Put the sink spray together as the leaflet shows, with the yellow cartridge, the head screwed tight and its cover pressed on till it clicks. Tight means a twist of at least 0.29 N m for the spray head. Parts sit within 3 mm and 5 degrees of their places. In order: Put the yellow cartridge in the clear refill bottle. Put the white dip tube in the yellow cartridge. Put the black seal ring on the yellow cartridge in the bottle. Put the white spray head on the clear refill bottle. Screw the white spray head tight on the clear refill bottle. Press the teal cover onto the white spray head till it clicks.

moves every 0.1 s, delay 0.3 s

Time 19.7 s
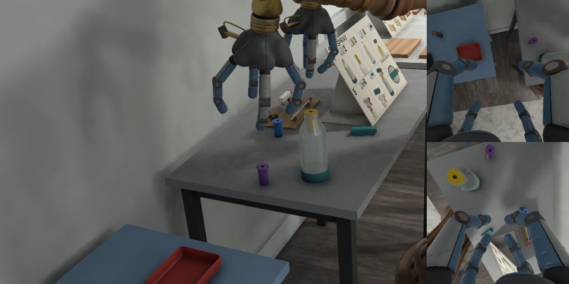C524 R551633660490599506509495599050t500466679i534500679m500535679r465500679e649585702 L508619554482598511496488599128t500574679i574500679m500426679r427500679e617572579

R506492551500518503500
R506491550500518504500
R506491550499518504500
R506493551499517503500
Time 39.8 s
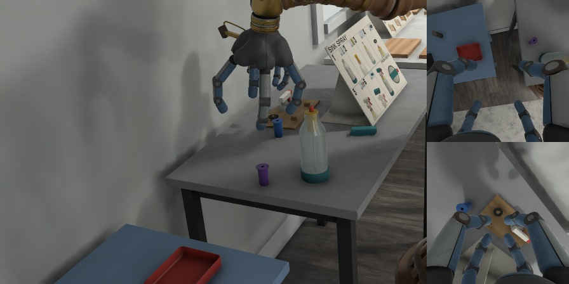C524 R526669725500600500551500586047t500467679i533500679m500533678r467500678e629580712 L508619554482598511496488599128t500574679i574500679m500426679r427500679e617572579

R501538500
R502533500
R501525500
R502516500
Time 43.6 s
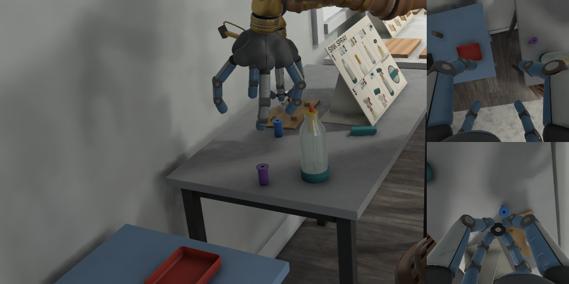C524 R532663690499600500508500600032t500476679i526500678m500527679r474500679e636582706 L508619554482598511496488599128t500574679i574500679m500426679r427500679e617572579

R510475455500483500500
R511475455500483500500
R511474456500483499500
R510474456499483499500
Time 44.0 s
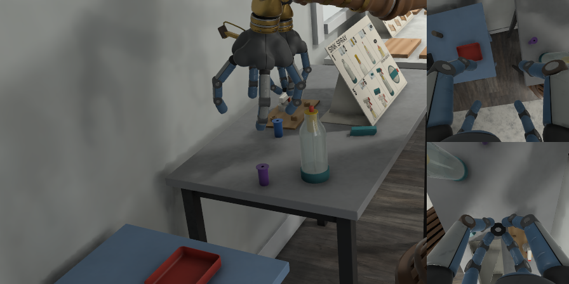C524 R536651670499600500482500598032t500476679i526500678m500527679r474500679e636582703 L508619554482598511496488599128t500574679i574500679m500426679r427500679e617572579

R510474455499483499500
R511475456500483499500t500504498i496500499m501495498r504499498
R510474456500483500500
R510474457499483500500
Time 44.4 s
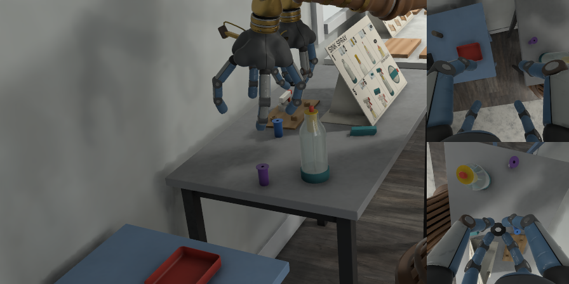C524 R540640650499600500457500590032t500476679i526500678m500527679r474500679e633581699 L508619554482598511496488599128t500574679i574500679m500426679r427500679e617572579

R510475459499485499500
R509478464499486499500
R507484474499489500500
R505490484500494500500
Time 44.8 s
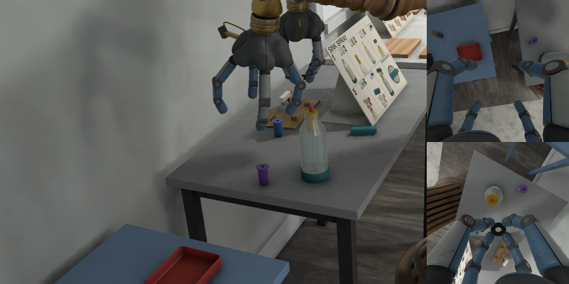C524 R543629630499600500435499576032t500476679i526500679m500527679r474500678e627579693 L508619554482598511496488599128t500574679i574500679m500426679r427500679e617572579

R503495493500497499500
hold
R501499502499500500500
hold
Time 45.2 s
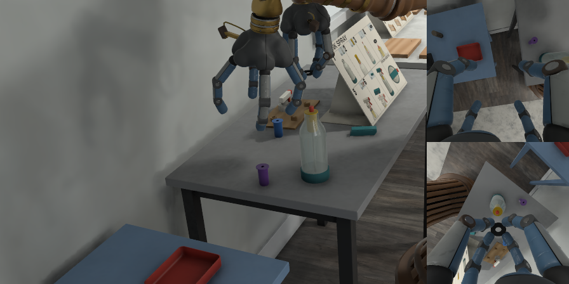C524 R545623619500600501425499566032t500476679i526500679m500527679r474500678e622576688 L508619554482598511496488599128t500574679i574500679m500426679r427500679e617572579

R501501502
R501506501
R501512501
R501522501
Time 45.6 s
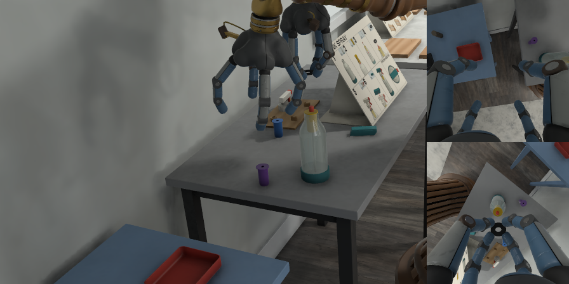C524 R545623619500600500424500566032t500476679i526500679m500527679r474500678e621576687 L508619554482598511496488599128t500574679i574500679m500426679r427500679e617572579

R502531502
R502534502
R501532501
R501527501
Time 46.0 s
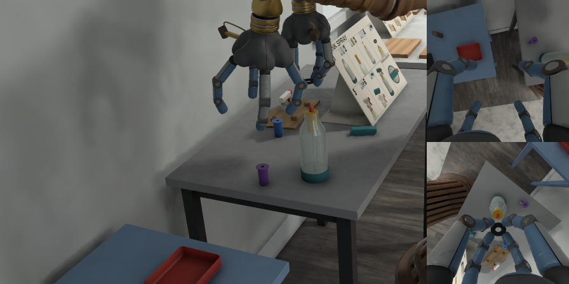C524 R545631619501600500425500566032t500476679i526500679m500527679r474500678e622576688 L508619554482598511496488599128t500574679i574500679m500426679r427500679e617572579

R502521502
R502516502i495501498m499495498r503500499
R501512501
R501508501
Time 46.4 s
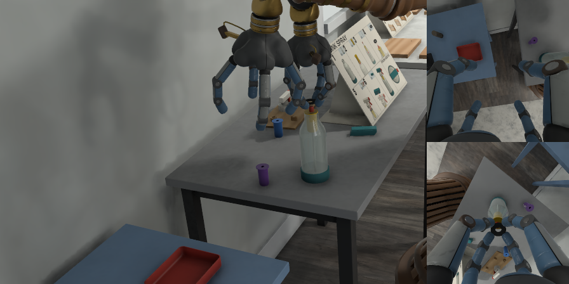C524 R546645619501600500425500566032t500476679i526500679m500527679r474500678e624577688 L508619554482598511496488599128t500574679i574500679m500426679r427500679e617572579

R501504501
hold
R501500502
hold
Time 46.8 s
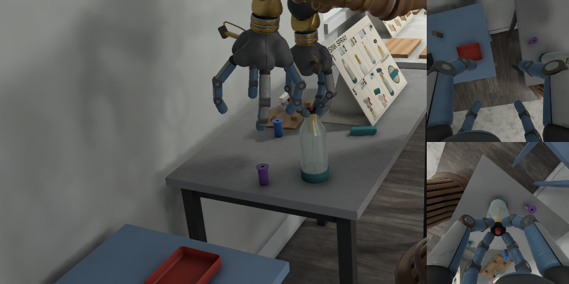C524 R546650619500600500425500566032t500476679i526500679m500527679r474500678e624577688 L508619554482598511496488599128t500574679i574500679m500426679r427500679e617572579

hold
R501500501t500502499i497500499m500496499r502500499 L504498504502498500500
Rt500501500i499500500m500499500r501500500 L507497507504496500500
Rt500499500i501500500m500501500r499500500 L511495510508494500500
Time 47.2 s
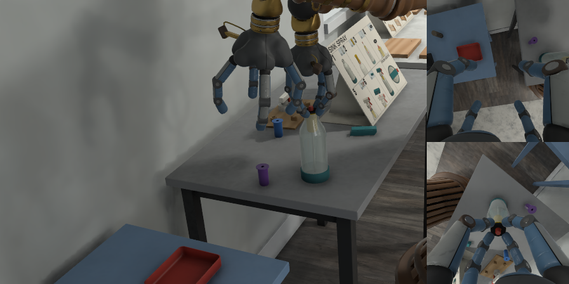C524 R546650619500600500425500566031t500476679i526500679m499527679r474500678e624577688 L508619554482598511496488599128t500574679i574500679m500426679r427500679e617572579

Rt500499500i501500500m500501500r499500500 L514494514512492500500
R501497501t500498500i502500500m500502500r498500500 L517498516514490499500
R501492501t500497500i503500500m500503500r497500500 L518502517515490499500
R501484502t500493500i506500500m500506500r494500500 L519508518515490500500
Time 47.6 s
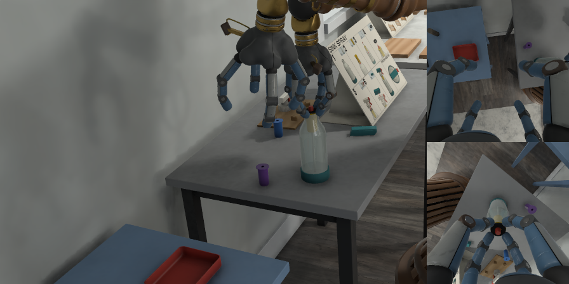C524 R546650619500600500425500566034t500475679i526500679m499528679r473500679e624577688 L511617557481596519488479597128t500574679i574500679m500426679r427500679e619573580

R501478504t500489500i510500500m500510500r489500500 L519515518515489500500
R500476513500497500500t500486499i513500499m500513499r486500500 L519520518515489499500
R499479523500494500500i511500500m501509500r490500501 L519522518515489500500
R497487536500491500500t500494500r495500500 L519523518515489500500
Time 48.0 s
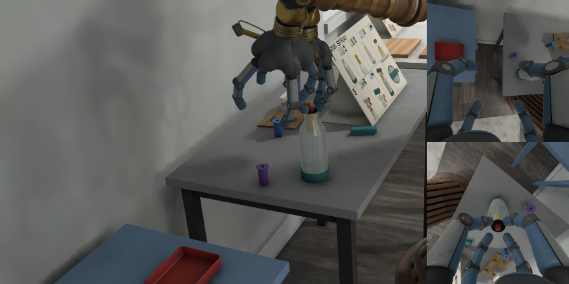C524 R546645619500600500425500566043t500470679i531500679m499532679r469500679e625577688 L519620565478591536473459587128t500574679i574500679m500426679r426500679e626577581

R497495547500488500500i503500500 L519523518516489500500
R497500553500487500500 L519523518516489500500
R496501555501487499500 L519524518515489500500
R496501555501486500500 L519524517515489500500
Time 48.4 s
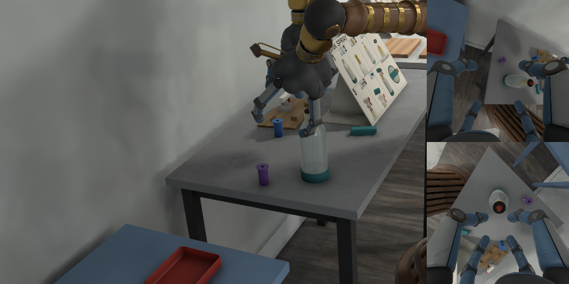C524 R545638631499600499418500557066t500458679i542500679m500543679r458500679e628579693 L526630573472581552458441569128t500574679i574500679m500426679r426500679e639581582

R496501554501486500500 L519525518515489501500
R496501555501487500500 L519525518515489501500
R495501555501487500500 L519524518515489500500
R496501555501486500500 L519524518515489500500
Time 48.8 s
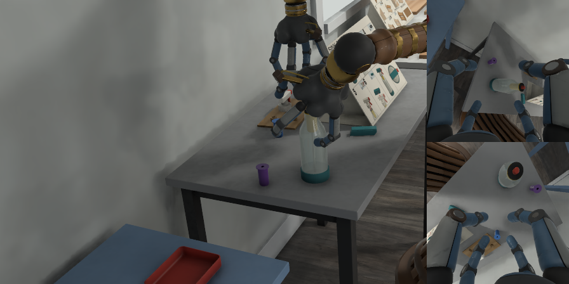C524 R544638655500600499408500538066t500457679i543500679m500543679r458500679e636582700 L534640581463568564447428546128t500574679i574500679m500426679r426500679e652584583

R496501555501486500500 L520525518515489500500
R496501554501487500500 L520525519515489500500
R496501554501487500500 L519525519515489501500
R496502554501487500500 L519525519515489501500
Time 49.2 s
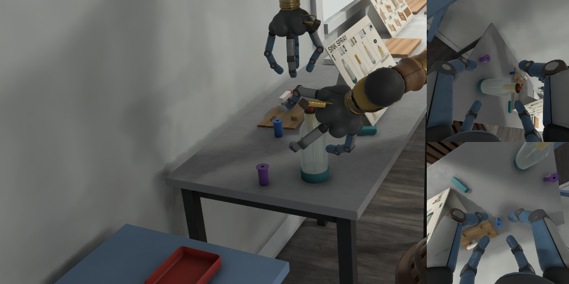C524 R542639679500600499402500517066t500457679i543500679m500543679r458500679e642584705 L542651588453553570441422519128t500574679i574500679m500426679r426500679e665585583

R496505552501487500500 L519525519515488500500
R497512550501487500500 L520525519515488500500
R497519548501488500500 L520524519514489500500
R496525545501489500500 L519523517513490500500
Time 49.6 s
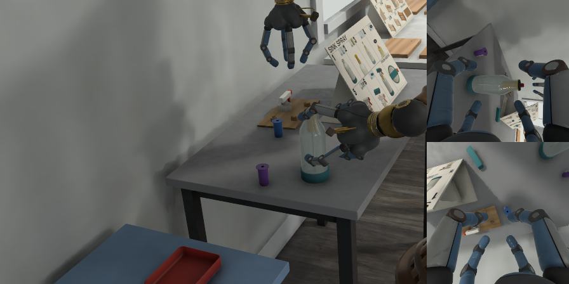C524 R541640703500600499400500497066t500457679i543500679m500543679r458500679e644584708 L550661596441537572439421490128t500574679i574500679m500426679r426500679e674585583

R497528544501489501500 L516521516512490500500
R497530543501489501500 L512515512509493500500
R497530543501489501500 L508509508506496500500
R497528541501490501500 L504504504503498500500
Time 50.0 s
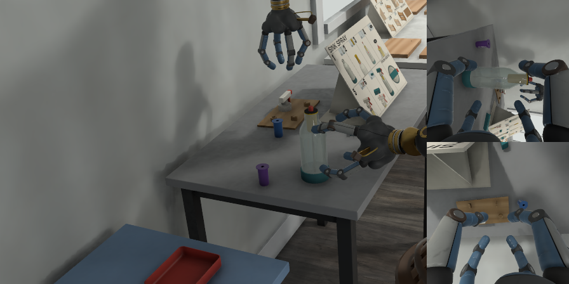C524 R539649724501600499402500478066t500457679i543500679m500543679r458500679e643584711 L558671604429522567442427464128t500574679i574500679m500426679r426500679e679585584

R498525537501491501500
R499519526501493501500
R499511516501496501500
R501505507
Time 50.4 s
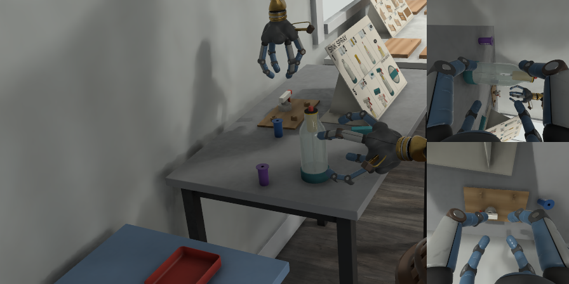C524 R538663743500600499407500462066t500457679i543500679m500543679r458500679e639583715 L560675606425517564445430454128t500574679i574500679m500426679r426500679e678585585

hold
R501499499500500500500
hold
R501499500
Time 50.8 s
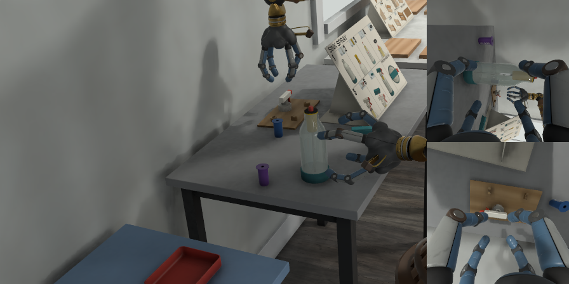C524 R538667749500600500410500457066t500457679i543500679m500543679r458500679e636582717 L560675607426517564444430455128t500574679i574500679m500426679r426500679e679585585

hold
hold
L501500499
hold
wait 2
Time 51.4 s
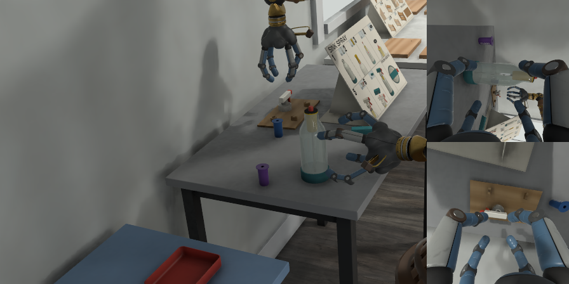C524 R538667749500600499410500457066t500457679i543500679m500543679r458500679e636582717 L560675606426517565444430455128t500574679i574500679m500426679r426500679e678585585

R501506499
R501514499
R502524499501501500500e496498505
R502533499
R502538500
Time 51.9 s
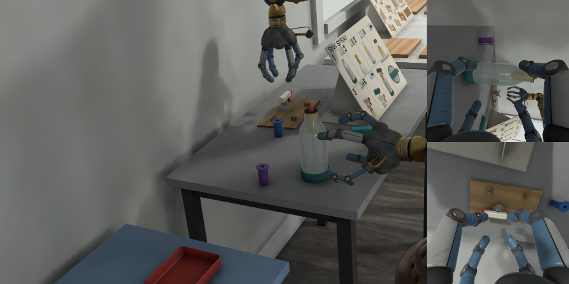C524 R538668749500600499410500457066t500457679i543500679m500543679r458500679e636582717 L560675606426517565444430455128t500574679i574500679m500426679r426500679e678585585

R501538499
R501533499
R501526500
R502517500
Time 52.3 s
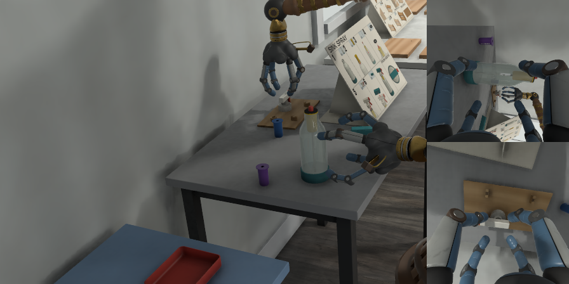C524 R538683749501600500409501458066t500457679i543500679m500543679r458500679e633581719 L560675606426517564444430455128t500574679i574500679m500426679r426500679e678585585

R501508500
R501502499
R502500499
hold
